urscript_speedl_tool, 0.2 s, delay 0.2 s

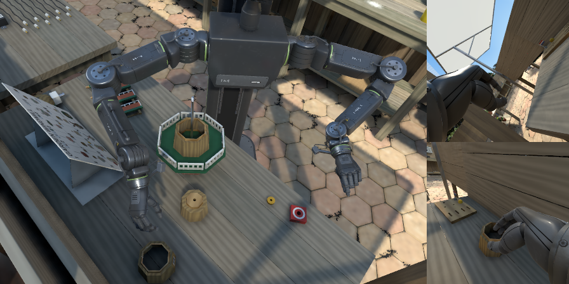R -102 820 309, 52 81 -26, -30 -10 -95, 26, tips 13 20 105, 18 59 106, 3 59 106, -11 59 102, -23 60 92. L 495 803 421, 24 66 -71, 22 68 70, 8, tips 12 -25 104, 13 -54 106, 5 -37 62, -8 -34 56, -18 -33 50. Base. Camera 972, 6 80 59, 100 -8 0

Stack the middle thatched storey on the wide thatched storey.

speedl(in_tool([-0.008, 0.150, 0.072, -0.37, -0.08, 0.53]), a=5) # right
rq_move(172) # right
set_thumb([0.000, 0.000, 0.000]) # right
set_index([0.000, 0.000, 0.000]) # right
set_middle([0.000, 0.000, 0.000]) # right
set_ring([0.000, 0.000, 0.000]) # right
set_little([0.000, 0.000, 0.000]) # right
speedl(in_tool([0.000, 0.000, 0.002, 0.00, 0.00, 0.00]), a=5) # left
rq_move(232) # left
set_thumb([0.000, 0.000, 0.000]) # left
set_index([0.000, 0.000, 0.000]) # left
set_middle([0.000, 0.000, 0.000]) # left
set_ring([0.000, 0.000, 0.000]) # left
set_little([0.000, 0.000, 0.000]) # left
set_base([0.000, 0.000, 0.00])
